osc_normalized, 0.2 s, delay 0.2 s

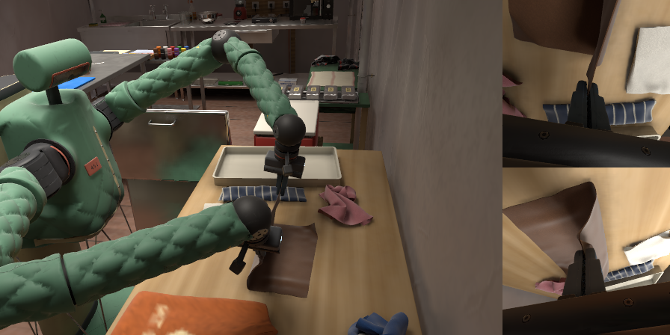R 722 -381 116, 4 55 -83, -99 16 6, 2. L 763 -102 119, -13 11 -99, -98 15 14, 2. Base. Camera 799 -1165 746, -10 88 -46, 99 9 -4

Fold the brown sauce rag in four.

[0.102, -0.020, -0.074, -0.022, 0.048, 0.003, 1.00, 0.105, -0.010, -0.068, 0.014, 0.081, 0.001, 0.92, 0.000, 0.000, 0.000]
